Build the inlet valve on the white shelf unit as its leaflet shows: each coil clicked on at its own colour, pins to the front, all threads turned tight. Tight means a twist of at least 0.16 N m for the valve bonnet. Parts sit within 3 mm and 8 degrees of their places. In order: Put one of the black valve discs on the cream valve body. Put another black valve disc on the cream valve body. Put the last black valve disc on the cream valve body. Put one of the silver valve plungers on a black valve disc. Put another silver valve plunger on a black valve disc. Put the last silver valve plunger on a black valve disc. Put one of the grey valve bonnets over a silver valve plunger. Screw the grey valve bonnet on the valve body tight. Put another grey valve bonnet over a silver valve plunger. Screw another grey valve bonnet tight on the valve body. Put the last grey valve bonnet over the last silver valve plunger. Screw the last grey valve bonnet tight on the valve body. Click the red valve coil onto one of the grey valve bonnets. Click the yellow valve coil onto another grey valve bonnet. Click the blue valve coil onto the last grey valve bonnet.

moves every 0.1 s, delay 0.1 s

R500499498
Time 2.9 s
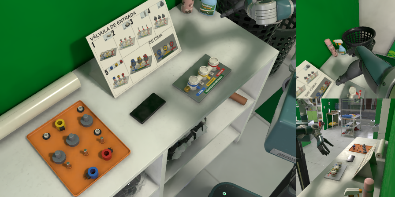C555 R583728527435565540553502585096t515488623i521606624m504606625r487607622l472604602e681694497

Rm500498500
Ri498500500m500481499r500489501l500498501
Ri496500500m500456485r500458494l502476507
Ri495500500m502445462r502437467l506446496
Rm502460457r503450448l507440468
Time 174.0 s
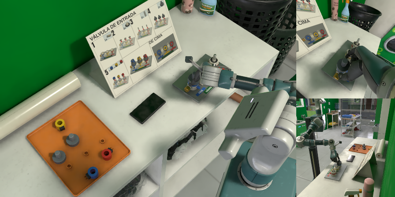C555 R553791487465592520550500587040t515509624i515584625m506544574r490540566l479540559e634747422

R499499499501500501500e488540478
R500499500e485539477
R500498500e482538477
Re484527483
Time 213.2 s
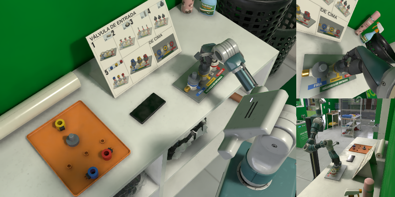C555 R565785501499600503477497597001t505534625i524556626m507545569r490541562l478541557e618769415

Rt512510496i495490495
Rt511512496i496489496
Rt510513496
Rt509514496
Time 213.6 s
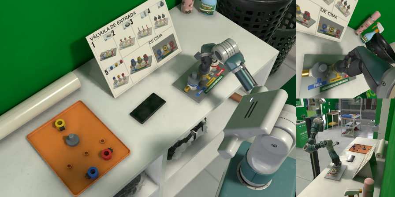C555 R565785501499600503477497597006t511531625i518559626m507545569r490541562l478541557e618769415

Rt504500500i498501500
Rt503496500i498504500
Rt502496499i499504499
Rt498497499i503503499
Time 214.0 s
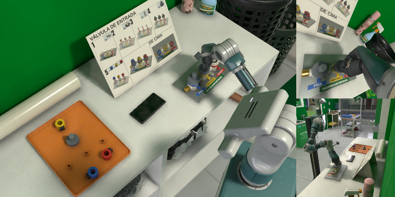C555 R565785501499600503477497597010t515529625i515562626m507545569r490541562l478541557e618769415

R500500499t491500500i508500500
Rt487504500i512496500
Rt488507500i511494500
Rt495508500i505493499
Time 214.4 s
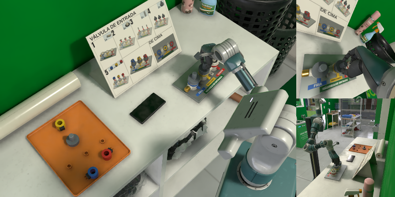C555 R565785501499600503477497597009t505529624i526561626m507545569r490541562l478541557e618769415

Rt504510499i498491498
Rt509512499i493488497
Rt511508499
Rt511507499
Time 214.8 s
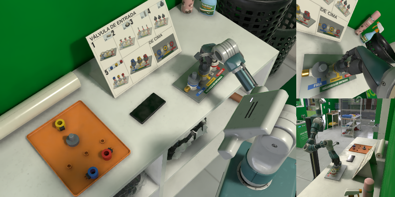C555 R565785501499600503477497597000t503536624i526555625m507545569r490541562l478541557e618769415

Ri496492497
Rt511509498i496492496
Rt511510497i495491496
Rt512511497
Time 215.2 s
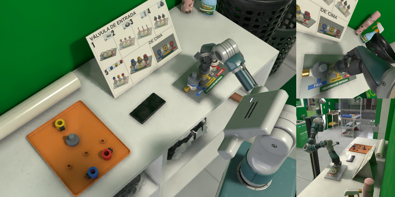C555 R565785501499600503477497597002t506533625i523556626m507545569r490541562l478541557e618769415

Rt512511496i496490495
Rt511513496i497489496
hold
Rt504500500i498501500
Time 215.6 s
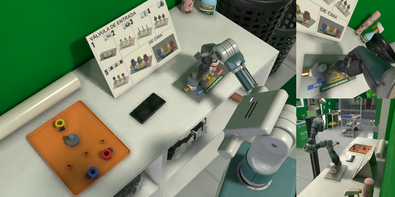C555 R565785501499600503477497597006t513531625i517559626m507545569r490541562l478541557e618769415

Rt503498500i499502500
Rt503496499i499504499
Rt500497499i500503499
Rt493499500i505502500
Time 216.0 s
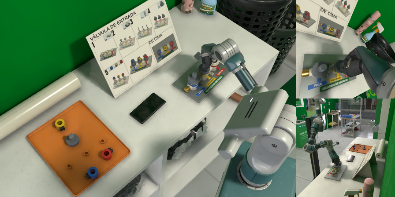C555 R565785501499600503477497597011t516528624i516562625m507545569r490541562l478541557e618769415

Rt488502500i511498500
Rt487506500i512494500
Rt492507500i508493500
Rt500509500i500492499
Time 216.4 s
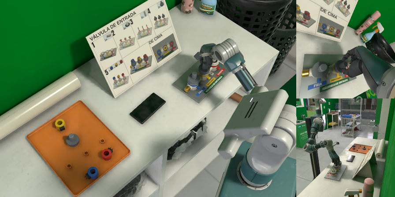C555 R565785501499600503477497597007t503531624i528560625m507545569r490541562l478541557e618769415

Rt507511499i495489497
Rt510512498i493488496
Rt511508499i495492497
hold
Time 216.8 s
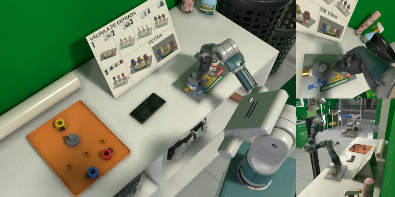C555 R565785501499600503477497597000t504536624i525555625m507545569r490541562l478541557e618769415

Rt511508498i496492497
Rt512509497i496491496
Ri496491496
Rt512511496i496490495
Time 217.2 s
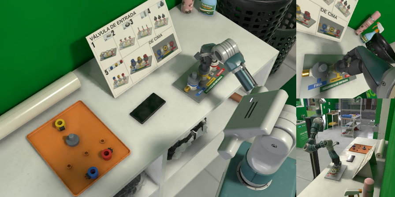C555 R565785501499600503477497597003t507532625i523557626m507545569r490541562l478541557e618769415

Rt511513496i496490496
Ri497489496
Rt508514496
Rt503499500i498501500
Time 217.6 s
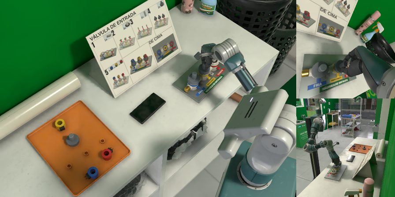C555 R565785501499600503477497597006t514531625i517559626m507545569r490541562l478541557e618769415

Rt503496500i499504500
Rt501496500i499504500
Rt496498499i503503499
Rt490501500i509500500
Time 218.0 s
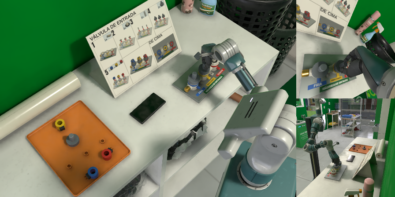C555 R565785501499600503477497597012t516527625i515563626m507545569r490541562l478541557e618769415

Rt487505500i512496500
Rt489506500i511494500
Rt497508499i504492499
Rt505510499i497490498
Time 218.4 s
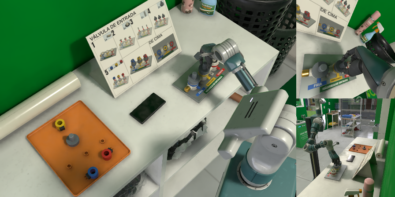C555 R565785501499600503477497597005t502532625i529559626m507545569r490541562l478541557e618769415

Rt510512498i493487496
Rt511508499i494491497
hold
R500500499t511508499i496492497
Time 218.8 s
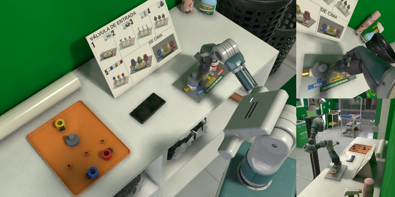C555 R565785501499600503477497597000t505535624i525555625m507545569r490541562l478541557e618769415

Rt511509498i496492496
Rt511510497i495491496
Rt511511496
Rt511512496i495490496
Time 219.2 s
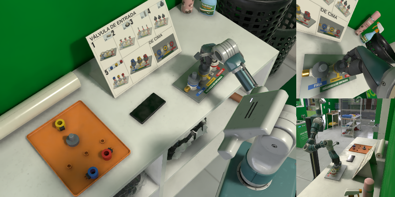C555 R565785501499600503477497597004t508532625i522557626m507545569r490541562l478541557e618769415

Rt511513496
hold
Rt504500500i499501500
Rt502497500i499503500
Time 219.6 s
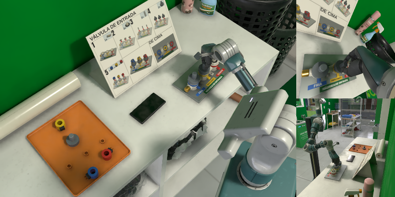C555 R565785501499600503477497597006t515531625i516560626m507545569r490541562l478541557e618769415

Rt501496500i499504500
Rt498497499i501503499
Rt493499500i507501500
Rt488503500i512497500
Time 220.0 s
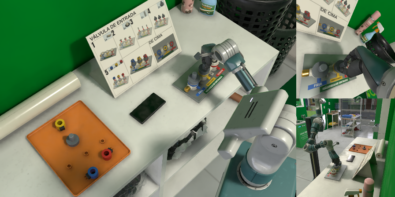C555 R565785501499600503477497597012t514527624i516563625m507545569r490541562l478541557e618769414

Rt488506500i512494500
Rt493508499i506493499
Rt501510499i499491498
Rt508512499i494488497
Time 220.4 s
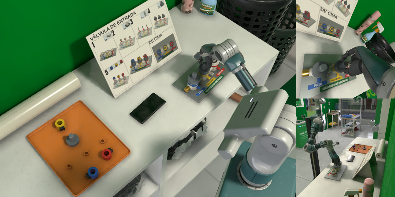C555 R565785501499600503477497597003t502533624i529557625m507545569r490541562l478541557e618769414

Rt510512499i494488497
Rt511508499i495492497
hold
Rt511508498i495492496
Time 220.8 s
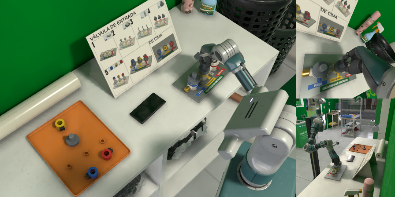C555 R565785501499600503477497597000t505535625i525555626m507545569r490541562l478541557e618769415

Rt511509497
Rt512510497i495491496
Rt512511496
Ri496490496
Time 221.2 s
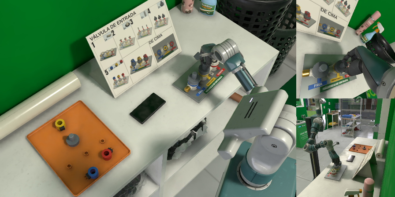C555 R565785501499600503477497597005t509532625i521558626m507545569r490541562l478541557e618769415

Rt510514496
hold
Rt503499500i498502500
Rt502496500i498505500
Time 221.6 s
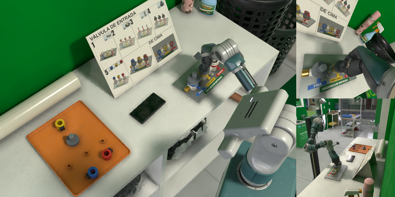C555 R565785501499600503477497597007t515531625i516559626m507545569r490541562l478541557e618769414

Rt500496499i499504499
Rt495498499i504502499
Rt489502500i510499500
Rt487505500i513495500
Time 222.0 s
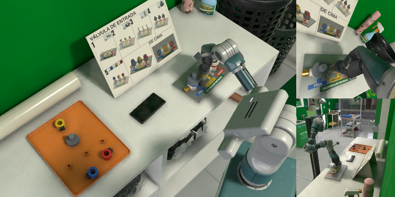C555 R565785501499600503477497597012t512527624i518563625m507545569r490541562l478541557e618769414

Rt491507500i509493500
Rt498508500i502492499
Rt506511499i496489498
Rt510512498i494488496
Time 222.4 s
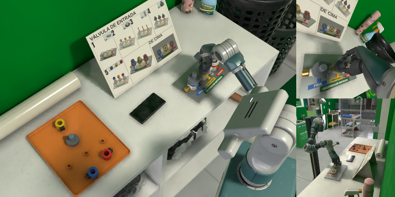C555 R565785501499600503477497597000t502535624i528555625m507545569r490541562l478541557e618769414

Rt511508499i495492497
hold
Rt510508499i495492497
Rt511509497i495492496
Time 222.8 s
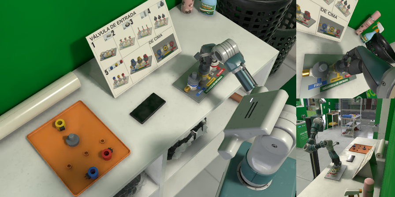C555 R565785501499600503477497597000t505535625i525555625m507545569r490541562l478541557e618769414

Rt512509497i495491496
Rt512511496i495491495
Rt511512496i496490496
Rt510513496i497489496
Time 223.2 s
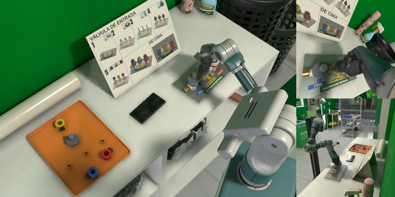C555 R565785501499600503477497597005t510531625i519558625m507545569r490541562l478541557e618769415

Rt509514496
Rt504500500i499501500
Rt502497500i500504500
Rt501496500i500504500
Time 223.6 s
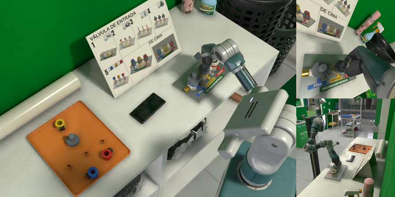C555 R565785501499600503477497597008t516530625i516561626m507545569r490541562l478541557e618769414

Rt497497499i502503499
R500500499t491500500i508500500
Rt487504500i512496500
Rt488507500i511494500
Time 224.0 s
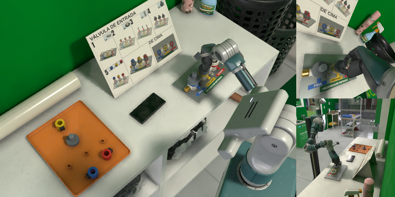C555 R565785501499600503477497597012t510527625i521564626m507545569r490541562l478541557e618769414

Rt495508499i505493499
Rt503510499i497490498
Rt509512499i494488497
Rt511508499i494491497
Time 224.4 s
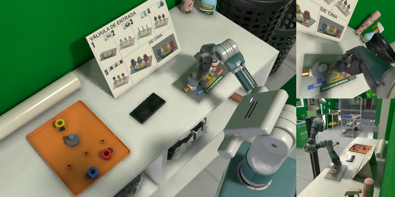C555 R565786501499600503477497597000t503535624i527554625m507545569r490541562l478541557e618769414

hold
Rt511508499
Rt511509498i496492497
Rt511510497i495492496
